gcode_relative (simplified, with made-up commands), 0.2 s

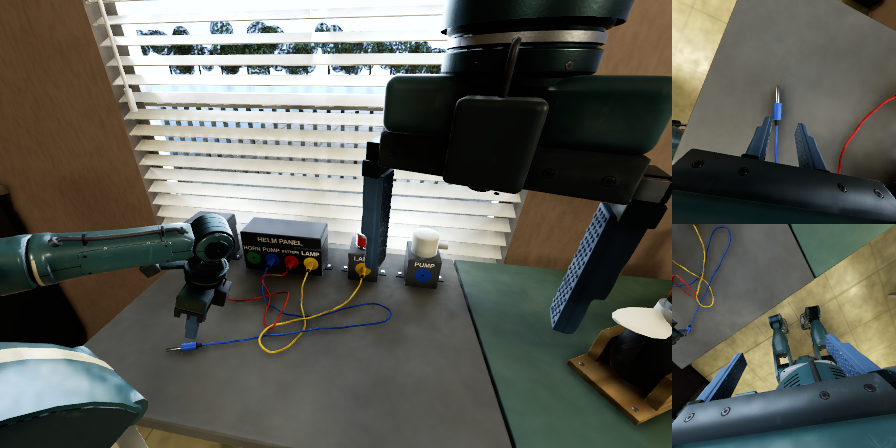R 284 49 370, 0 0 -100, 0 -100 0, 110. L 320 479 58, -17 30 -94, 87 50 0, 32. Base. Camera 108 45 492, 77 44 -47, 50 -87 0

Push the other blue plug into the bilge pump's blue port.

T2 G91 G1 X-9.5 Y-0.5 Z-9.1 A0.1 B-0.1 C5.6 S32.4
